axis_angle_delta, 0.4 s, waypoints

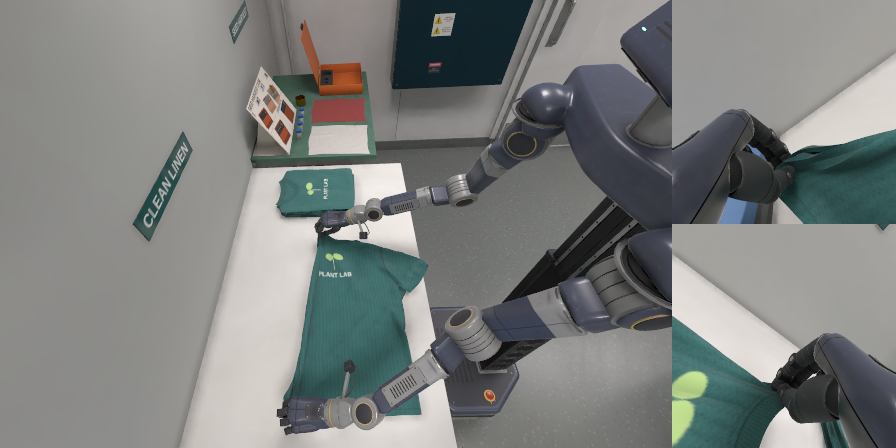R 636 -290 69, 47 -1 -88, 88 -1 47, 0, tips 15 53 119, 22 55 125, 3 56 125, -13 51 122, -28 53 110. L 707 308 87, 51 -1 -86, -86 2 -51, 0, tips 15 -44 122, 18 -60 126, 4 -59 126, -13 -52 122, -28 -53 109. Base. Camera 540 427 1030, 4 -62 -78, -100 0 -5

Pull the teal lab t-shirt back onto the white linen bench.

right position: 0.3 0.0 -0.1; rotation: 0.07 1.00 0.05 0.3; thumb: 0.4 1.4 -0.9; index: -0.2 -1.5 -0.7; middle: 0.1 -0.8 -0.4; ring: 0.0 0.0 0.0; little: 0.0 0.0 0.0
left position: 0.2 0.0 -0.2; rotation: -0.11 0.97 0.22 0.1; gripper: 0.0; thumb: 0.4 -2.3 -1.2; index: 0.1 2.0 -0.8; middle: 0.0 0.8 -0.4; ring: 0.0 -0.1 0.0; little: 0.0 0.0 0.0
base: 0.0 0.0 0.0
